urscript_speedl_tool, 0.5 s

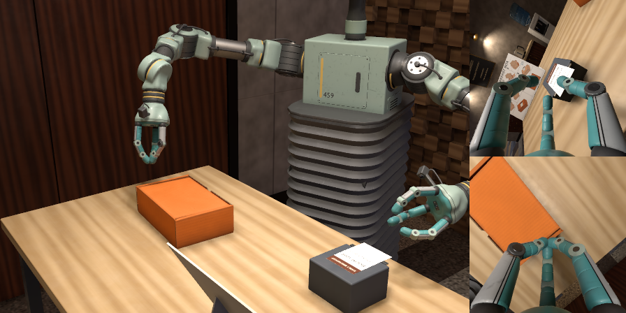R -233 504 1390, -5 93 -37, -79 19 58, 0, tips 0 -7 147, 6 4 147, -7 4 147. L 342 518 1033, -93 21 -29, -16 49 86, 35, tips 0 26 147, 22 -13 146, -22 -12 146. Base. Camera 657, 0 34 94, 100 1 0

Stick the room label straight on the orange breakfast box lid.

speedl(in_tool([0.000, 0.000, 0.000, 0.00, 0.00, 0.00]), a=5) # right
rq_move(255) # right
set_thumb([0.000, 0.000, 0.000]) # right
set_index([0.000, 0.000, 0.000]) # right
set_middle([0.000, 0.000, 0.000]) # right
speedl(in_tool([-0.085, 0.050, 0.036, 0.00, 0.00, 0.00]), a=5) # left
rq_move(198) # left
set_thumb([0.000, -0.005, -0.002]) # left
set_index([-0.007, 0.002, -0.002]) # left
set_middle([0.007, 0.003, -0.002]) # left
set_base([0.000, 0.000, 0.000])
